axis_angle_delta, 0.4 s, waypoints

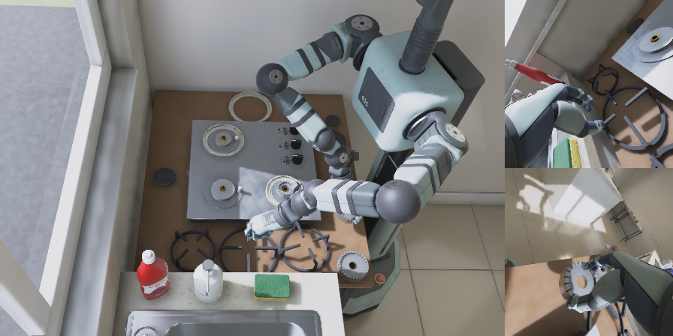R 196 126 76, -1 1 -100, -18 98 1, 66, tips 13 3 105, 20 82 107, 5 80 105, -8 34 48. L 508 152 161, 0 0 -100, -97 26 1, 26, tips 12 -20 105, 20 -58 105, 5 -59 105, -8 -34 55. Base. Camera 853 742 1429, -26 -52 -81, -93 37 6

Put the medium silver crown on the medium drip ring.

right position: 5.5 -8.0 3.7; rotation: -0.49 0.51 0.71 0.1; gripper: 5.1; thumb: 0.1 2.2 -0.1; index: -0.1 -0.7 0.1; middle: 0.0 -1.3 -0.1; ring: 0.0 0.1 -0.1
left position: 0.0 -0.1 0.0; gripper: 2.6; thumb: 0.0 0.0 0.0; middle: 0.0 0.0 0.0; ring: 0.0 0.0 -0.1
base: 0.0 0.0 0.0
